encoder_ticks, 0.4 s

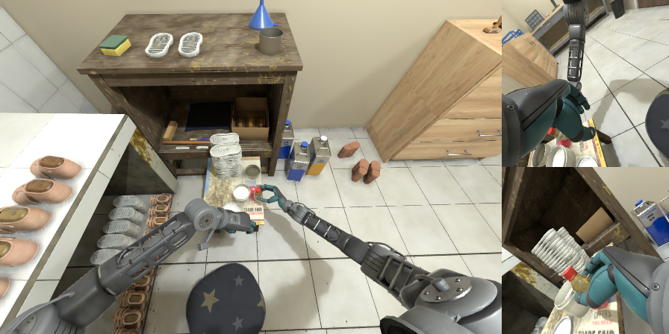R joints 0 27 -26 62 6 31 103, 518 -236 353, 50 85 -18, 86 -50 1, 32, tips 17 23 124, 21 71 125, 4 70 125, -12 68 121. L joints 60 24 -89 97 87 -54 -48, 373 -69 487, 2 -1 -100, 38 93 0, 36, tips 15 -21 124, 24 -72 125, 6 -72 125, -10 -40 66. Torso joints 27. Base. Camera 221 -32 1177, 47 -25 -85, -46 -89 0
2043,2350,1752,2755,2112,2403,3216,32,17,23,124,21,71,125,4,70,125,-12,68,121,2727,2320,1034,3153,3036,1437,1505,36,15,-21,124,24,-72,125,6,-72,125,-10,-40,66,27,0,0,2048

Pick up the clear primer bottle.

2087,2462,1594,2791,2043,2482,3334,17,17,54,113,20,51,119,4,60,121,-12,64,121,2773,2141,1018,2916,3219,1106,922,36,15,-21,124,24,-72,125,6,-72,125,-10,-40,67,27,0,0,2048
